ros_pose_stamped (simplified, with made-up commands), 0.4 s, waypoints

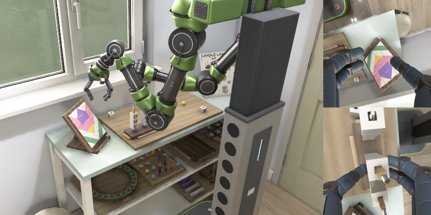R 467 141 180, -19 -26 -95, -98 3 19, 26, tips 0 -22 144, 12 21 146, -12 21 146. L 386 450 359, 6 4 -100, 39 92 6, 43, tips 0 30 146, 12 -30 146, -12 -29 146. Base. Camera -824 1084 1075, 67 -55 -49, -62 -78 3
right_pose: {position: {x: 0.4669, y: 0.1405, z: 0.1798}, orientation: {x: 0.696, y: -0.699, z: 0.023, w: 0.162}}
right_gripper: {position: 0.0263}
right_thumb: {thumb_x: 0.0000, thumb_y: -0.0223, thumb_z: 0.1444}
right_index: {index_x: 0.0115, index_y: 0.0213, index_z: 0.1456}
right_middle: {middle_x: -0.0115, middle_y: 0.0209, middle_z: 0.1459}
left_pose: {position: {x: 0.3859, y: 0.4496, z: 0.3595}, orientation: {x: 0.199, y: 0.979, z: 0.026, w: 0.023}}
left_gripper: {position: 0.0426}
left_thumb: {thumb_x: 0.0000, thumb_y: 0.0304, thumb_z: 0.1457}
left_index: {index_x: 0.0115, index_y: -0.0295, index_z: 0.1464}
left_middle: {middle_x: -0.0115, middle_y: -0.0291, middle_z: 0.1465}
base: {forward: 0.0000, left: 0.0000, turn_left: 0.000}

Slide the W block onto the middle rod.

right_pose: {position: {x: 0.4672, y: 0.1402, z: 0.1800}, orientation: {x: 0.693, y: -0.702, z: 0.022, w: 0.162}}
right_gripper: {position: 0.0276}
right_thumb: {thumb_x: 0.0000, thumb_y: -0.0244, thumb_z: 0.1444}
right_index: {index_x: 0.0115, index_y: 0.0225, index_z: 0.1457}
right_middle: {middle_x: -0.0115, middle_y: 0.0221, middle_z: 0.1459}
left_pose: {position: {x: 0.3861, y: 0.4497, z: 0.3594}, orientation: {x: 0.199, y: 0.979, z: 0.026, w: 0.023}}
left_gripper: {position: 0.0428}
left_thumb: {thumb_x: 0.0000, thumb_y: 0.0303, thumb_z: 0.1457}
left_index: {index_x: 0.0115, index_y: -0.0291, index_z: 0.1463}
left_middle: {middle_x: -0.0115, middle_y: -0.0284, middle_z: 0.1464}
base: {forward: 0.0000, left: -0.0001, turn_left: 0.000}
